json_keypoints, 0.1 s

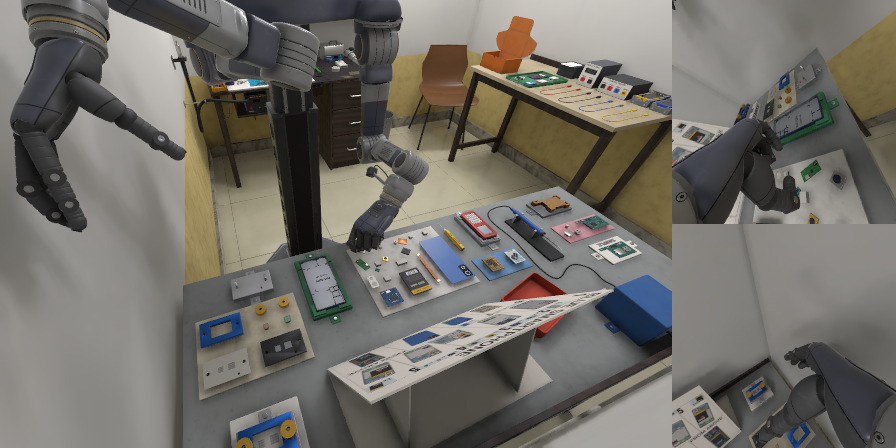R 613 -332 471, 38 43 -82, 58 -80 -15, 96, tips 15 -12 123, 21 106 124, 4 106 125, -13 107 122, -28 104 102. L 458 40 69, 18 -10 -98, -31 94 -15, 25, tips 16 -17 108, 17 -71 108, 6 -43 75, -10 -40 66, -21 -39 60. Base. Camera 933 -218 654, -69 25 -68, 34 94 1
{"right": {"points": [567.7, -383.6, 569.3, 579.3, -285.5, 479.8, 647.1, -378.0, 462.4], "thumb": [14.9, -12.0, 123.1], "index": [21.1, 105.7, 124.2], "middle": [3.9, 106.3, 125.3], "ring": [-12.5, 106.7, 121.6], "little": [-28.1, 104.4, 102.2]}, "left": {"points": [436.1, 51.7, 186.6, 451.0, 61.0, 65.7, 465.1, 18.4, 72.8], "thumb": [16.2, -16.6, 107.7], "index": [16.8, -70.7, 107.8], "middle": [6.3, -43.4, 74.7], "ring": [-9.9, -40.1, 66.1], "little": [-21.2, -38.9, 60.0]}, "base": [0.0, 0.0, 0.000]}

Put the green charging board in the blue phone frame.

{"right": {"points": [567.6, -383.5, 569.3, 579.2, -285.4, 479.9, 647.0, -377.9, 462.5]}, "left": {"points": [441.0, 49.6, 184.3, 452.7, 56.2, 63.7, 463.4, 22.2, 68.2], "thumb": [16.8, -24.5, 106.1], "index": [17.6, -67.2, 107.9], "middle": [6.3, -43.4, 74.6], "ring": [-9.7, -40.2, 66.8], "little": [-20.9, -39.0, 60.0]}}
